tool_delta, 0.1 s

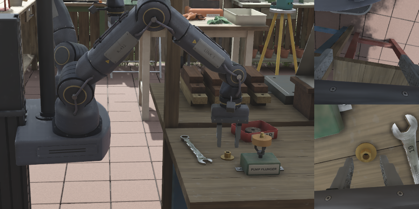R 232 578 1500, 0 100 0, -100 0 4, 43. L -149 364 1929, 0 100 0, -20 0 98, 110. Base. Camera 629, 1 29 96, 100 -2 0

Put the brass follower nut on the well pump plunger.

R500499517500500500493 L500500500 B500500500
